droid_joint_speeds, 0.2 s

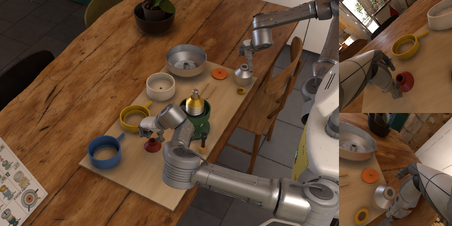R joints 68 122 -90 116 -117 59 -91, 375 -645 129, 0 0 -100, 42 -91 0, 104, tips 9 -11 133, 25 111 135, 7 113 135, -11 44 72. L joints 95 19 -102 88 53 -55 94, 682 -145 67, 0 0 -100, -97 26 0, 23, tips 15 -23 122, 17 -78 123, 7 -47 80, -11 -43 71. Torso joints 643. Base. Camera 314 924 1396, 18 -67 -72, -97 -25 -1

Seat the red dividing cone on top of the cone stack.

[0.00, 0.00, 0.00, 0.00, 0.00, 0.00, 0.00, 0.00, 0.000, 0.000, 0.000, 0.000, 0.000, 0.000, 0.000, 0.000, 0.000, 0.000, 0.000, 0.000, -0.11, -0.07, -0.03, -0.09, -0.08, 0.00, 0.04, 0.77, 0.000, 0.000, 0.000, 0.000, 0.000, 0.000, 0.000, 0.000, 0.000, 0.000, 0.000, 0.000, 0.001, 0.000, 0.000, 0.00]
